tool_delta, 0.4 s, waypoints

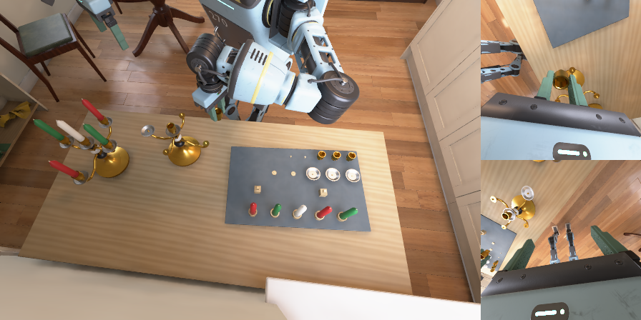R -392 433 613, 0 100 0, -72 0 69, 110. L -85 565 423, 1 100 -2, -61 -1 -79, 28. Base. Camera 837, -2 91 42, 100 3 0

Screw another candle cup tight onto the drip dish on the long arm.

R500500500 L374579497499499500491 B500500500
